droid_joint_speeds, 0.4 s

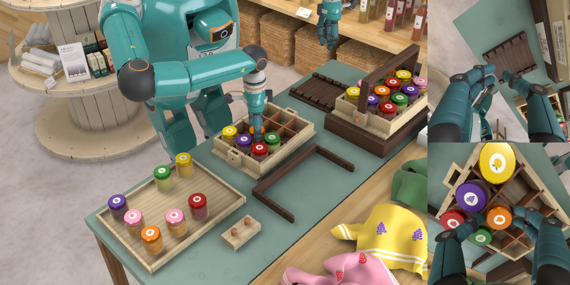R joints 87 49 -78 112 84 -80 -57, 400 -88 871, -2 3 -100, -74 67 3, 50, tips 0 -34 145, 12 33 146, -12 33 147. L joints 79 93 -65 132 -82 82 28, 340 296 961, -1 0 -100, 87 -50 -1, 12, tips 0 15 146, 12 -14 147, -12 -14 146. Torso joints 468. Base. Camera 1131 -807 1711, -60 46 -65, 66 74 -8

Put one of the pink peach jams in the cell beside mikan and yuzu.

[0.02, 0.03, 0.03, 0.02, 0.04, -0.03, 0.00, 0.57, 0.000, 0.000, 0.000, 0.000, 0.000, 0.000, 0.000, 0.000, 0.000, 0.00, 0.00, 0.00, 0.00, 0.00, 0.00, 0.00, 0.91, 0.000, 0.000, 0.000, 0.000, 0.000, 0.000, 0.000, 0.000, 0.000, 0.000, 0.000, 0.000, 0.000]
